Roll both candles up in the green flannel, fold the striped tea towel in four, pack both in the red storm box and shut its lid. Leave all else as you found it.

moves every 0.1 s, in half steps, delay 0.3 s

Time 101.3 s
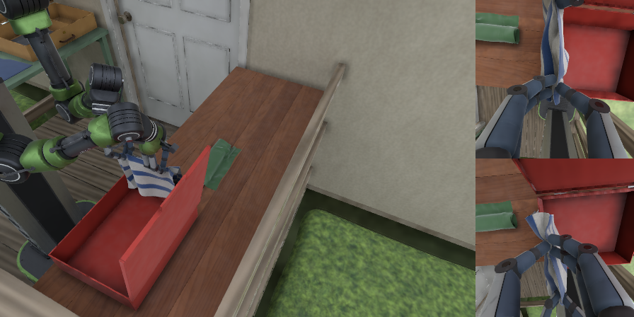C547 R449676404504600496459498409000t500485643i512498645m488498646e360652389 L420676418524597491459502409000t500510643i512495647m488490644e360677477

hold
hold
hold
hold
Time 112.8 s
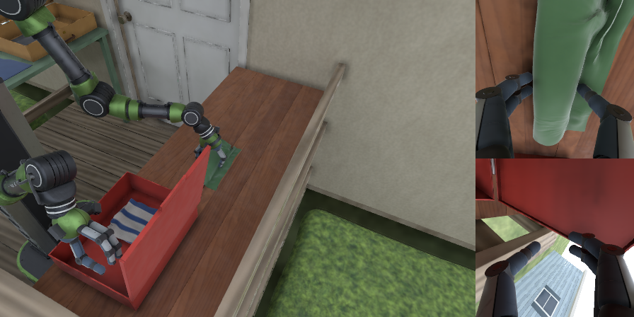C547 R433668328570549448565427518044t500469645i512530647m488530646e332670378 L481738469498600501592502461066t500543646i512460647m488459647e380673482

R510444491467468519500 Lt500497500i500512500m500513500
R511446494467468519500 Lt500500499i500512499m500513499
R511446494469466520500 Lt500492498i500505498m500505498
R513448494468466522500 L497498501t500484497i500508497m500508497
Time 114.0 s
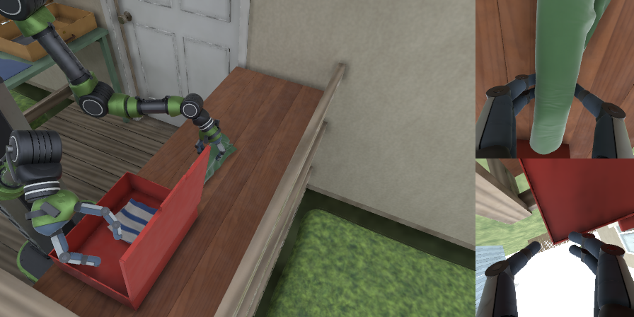C547 R441642325578552466551478583044t500469645i512530647m488530646e342665375 L481724470498600501592502461043t500532645i512472647m488472647e380673482

R519470501476464527500 L473382464502520501500
R521470502478464528500 L460396443501528503500
R519472501479464526500 L447420423499536502500
R519474501479464526500 L438444411499542502500
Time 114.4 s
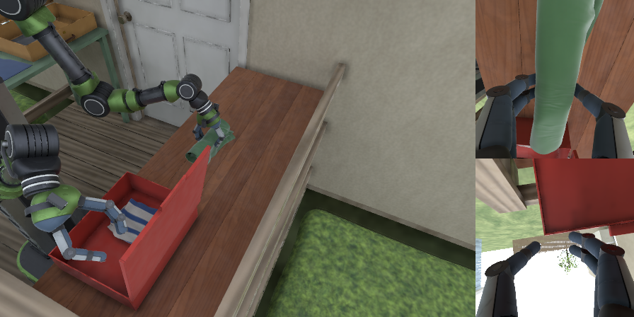C547 R444637325576560474535497594044t500469645i512530647m488530646e347661373 L480703467499600501590502457043t500532645i512472647m488472647e382672481

R519478501480462529500 L432468405500548500500
R518478503480462529500 L431484402500550500500
R518480503482462529500 L430494399500550500500
R518480503482464529500 L431496397499550502500
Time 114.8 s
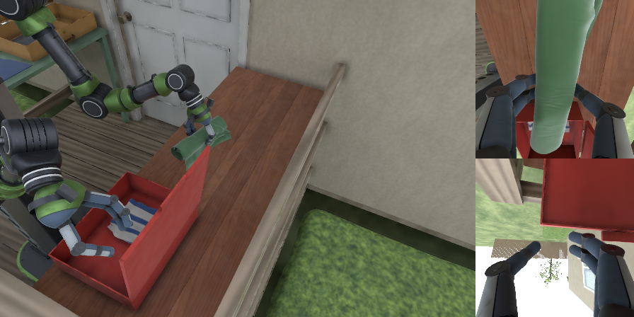C547 R448634325570569481515512598044t500469645i512530647m488530646e351657371 L471693454498600502579502439043t500532645i512472647m488472647e380672478

R516482502483464528500 L431498397499550502500
R516482504483464528500 L431500397499550502500
R514484503482462529500 L430500399500550500500
R512484503482462529500 L430498399498550499500
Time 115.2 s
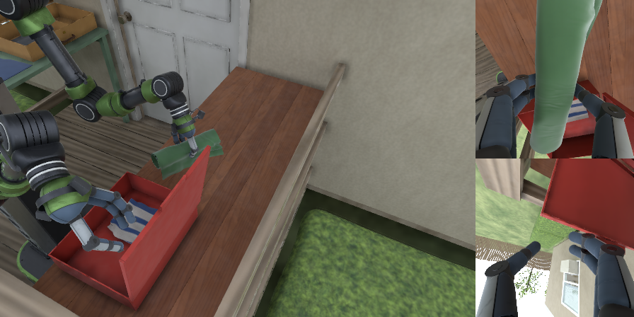C547 R451631326561578487491522597044t500469645i512530647m488530646e357652368 L460692437499600502559503419043t500532645i512472647m488472647e377673475

R510486502482464529500 L430498399498550499500
R508484501482464529500 L430498399497550501500
R508486501482464529500 L431500397499550502500
R508486501482464529500 L431500397499550502500
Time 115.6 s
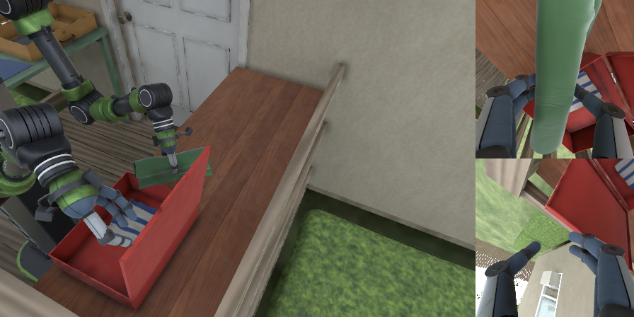C547 R453629326551585491470528591044t500469645i512530647m488530646e360648367 L451693423500600503538503407042t500532645i512472647m488472647e375674472

R507486498482464529500 L430500399499550502500
R505486498484464530500 L430498399498548499500
R503488499485466528500 L430498399498548499500
R503488499487472523500 L430498399498550499500
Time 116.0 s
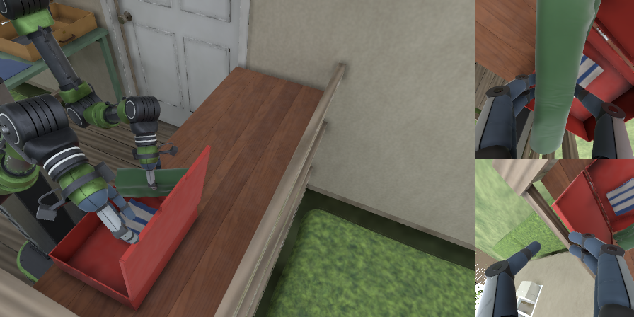C547 R454627326538592491448530580044t500469645i512530647m488530646e365643365 L440693406500600503511503401042t500532645i512472647m488473647e374673467

R500492500492480516500 L430500399499550502500
L431498402499548502500
L441498414499542502500
L453498434498534499500
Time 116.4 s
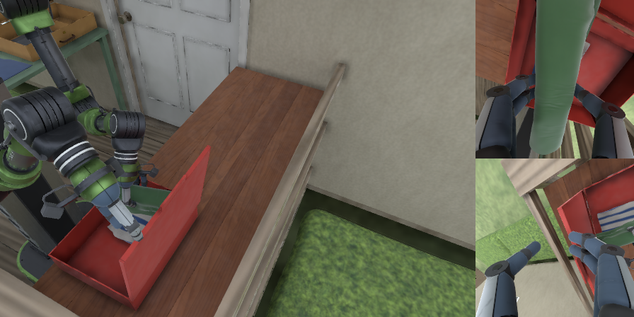C547 R455626326526596488431527567044t500469645i512530647m488530646e369637364 L430693390501600503483503401042t500531645i512472647m488473647e374672461

L469498458
hold
L492498493499504502500
hold
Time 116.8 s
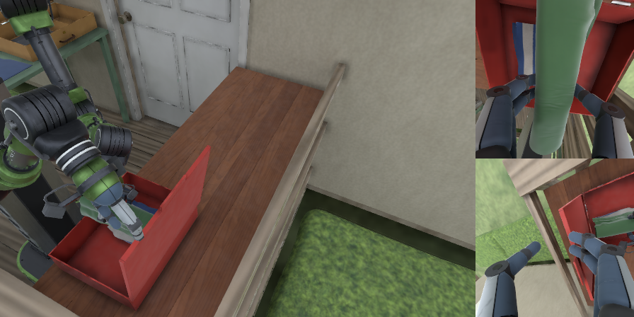C547 R455625326524596488428526564044t500469645i512530647m488530646e370636363 L421693376501600503462503408042t500531645i512472647m488473647e375669453

hold
hold
hold
hold
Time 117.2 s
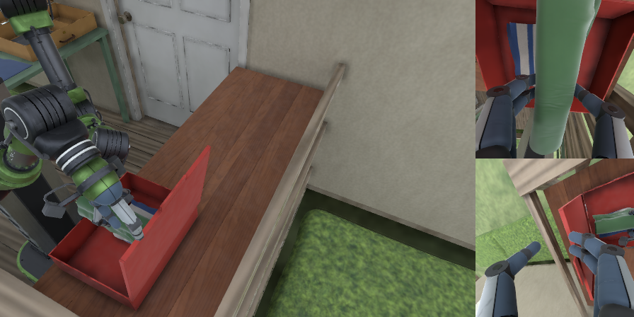C547 R455625326524596488428526564044t500469645i512530647m488530646e370636363 L420693375501600502459502409042t500531645i512472647m488473647e375668452

hold
hold
hold
hold
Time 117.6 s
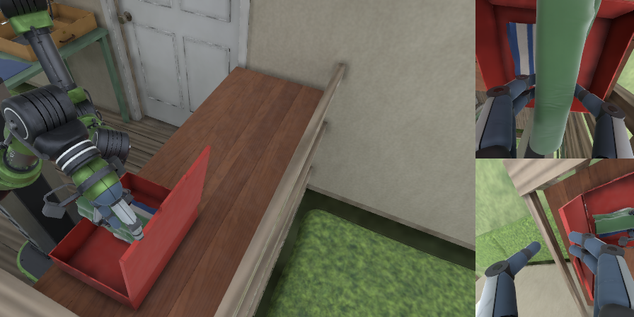C547 R455625326524596488428526564044t500469645i512530647m488530646e370636363 L420693375500600502459502409042t500531645i512472647m488473647e375668452

hold
hold
L499516504
L499536504
L499568504501500498500
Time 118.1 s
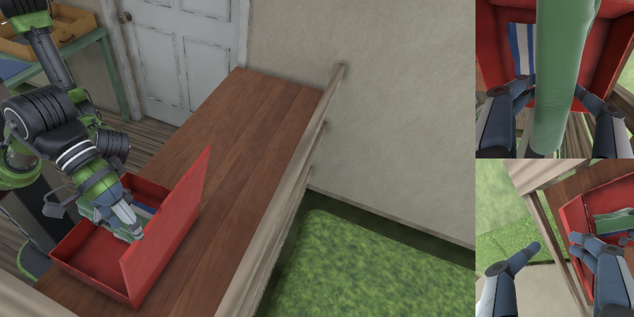C547 R455625326524596488428526564044t500469645i512530647m488530646e370636363 L420693375500600502459502409042t500531645i512472647m488473647e375668452

L499592504
L497608503
L494608498
L489594485
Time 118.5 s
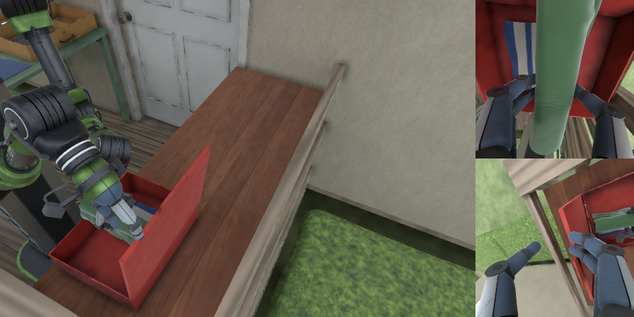C547 R455625326524596488428526564044t500469645i512530647m488530646e370636363 L420702375501600503459503409042t500531645i512472647m488473647e374669454

L483578472
L479564460
L476558452
L473556449
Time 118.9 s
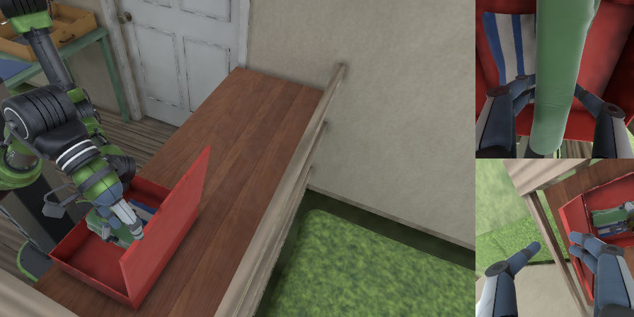C547 R455625326524596488428526564044t500469645i512530647m488530646e370636363 L419717374501600503459503409042t500531645i512472647m488473647e372670455

L473556449498500499500
L476550452
L478546457
L483536466
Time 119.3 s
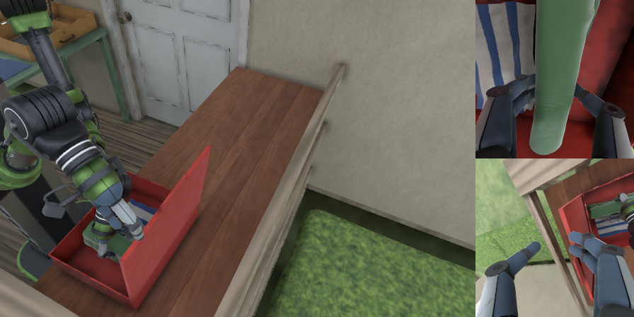C547 R455625326524596488428526564044t500469645i512530647m488530646e370636363 L415727366501600503459503409042t500531645i512472647m488473647e372669452

L486530475
Lt500490498i500507498m500506498
L494506493t500501500i500497500m500496500
Lt500508500i500490500m500489500
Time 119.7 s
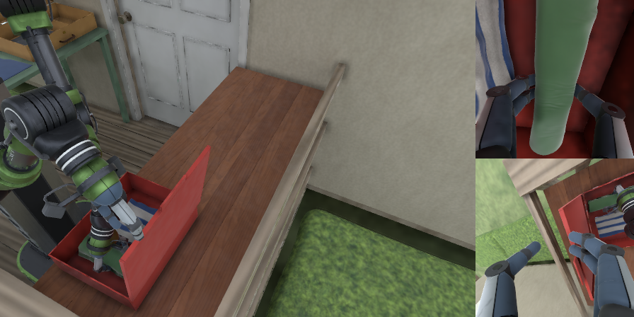C547 R455625326524596488428526564044t500469645i512530647m488530646e370636363 L412734359501600503459503409042t500531645i512472647m488473647e373667447

Lt500510500i500489500m500488500
Lt500510501i500489500m500489500
L499496502t500504500i500495500m500495500
L499480502i500499500m500499500
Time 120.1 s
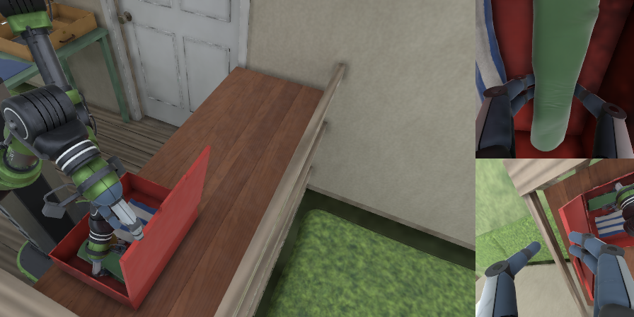C547 R455625326524596488428526564044t500469645i512530647m488530646e370636363 L412736357501600502459502409056t500537645i512465647m488464647e373666445

L499462502t500499500m500501500
L499448502
R500500506i500499500 L500444504
R508500518498496499500t500504499i500497499m500497499 L504454517500496500500
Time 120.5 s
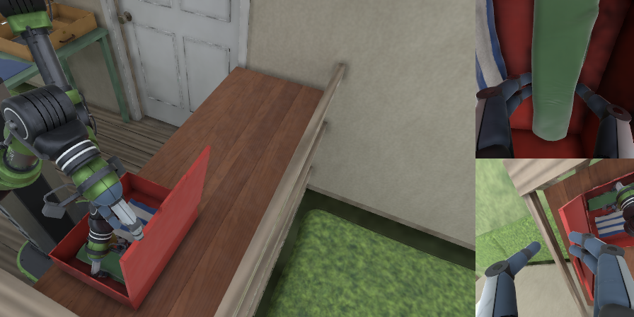C547 R455625326524596488428526564044t500469645i512530647m488530646e370636363 L412733357501600502459502409064t500541645i512460647m488460647e373666445

R518502537498490499500t500502500i500498500m500498500 L509464536500494500500
R535506570500480500500t500504499i500497499m500497499 L519468568498486499500
R549508599500472500500t500499500i500501500m500501500 L528466597498480499500
R556508621500466500500i500501500m500500501 L535462619498476499500
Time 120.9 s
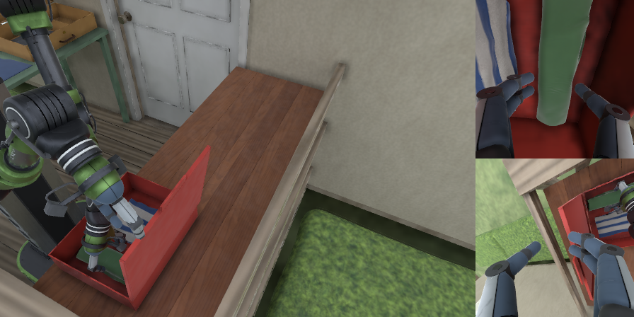C547 R456626328524596488427526563040t500471645i512528646m488528646e370636365 L412726359501600502460502408064t500541646i512460647m488460647e372667448

R554508629500466500500t500499501 L539458631498472499500
R545508615500470500500 L541456636498470499500
R533506590500476500500 L540456638498470499500
R518504557 L540458638498470499500
